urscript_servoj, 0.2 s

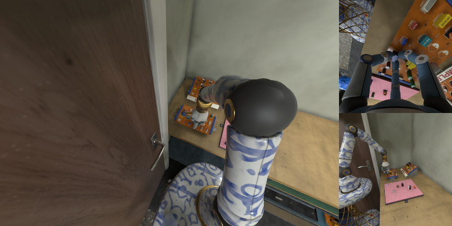R joints -45 22 -18 116 10 43 20, 409 196 55, -1 0 -100, 100 0 -1, 15, tips 0 -16 146, 13 7 146, -13 8 146. Torso joints 537. Base. Camera 6 183 677, 53 25 -81, 43 -90 0
servoj([-0.7778, 0.3926, -0.3176, 2.0323, 0.1831, 0.7477, 0.3467])
rq_move(228)
set_thumb([0.000, -0.016, 0.146])
set_index([0.013, 0.007, 0.146])
set_middle([-0.013, 0.008, 0.146])
set_torso([0.537])
set_base([0.000, 0.000, 0.0000])

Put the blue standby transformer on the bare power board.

servoj([-0.7733, 0.3930, -0.3176, 2.0368, 0.1842, 0.7430, 0.3409])
rq_move(255)
set_thumb([0.000, -0.010, 0.143])
set_index([0.005, 0.003, 0.141])
set_middle([-0.004, 0.003, 0.141])
set_base([0.000, 0.000, 0.0001])
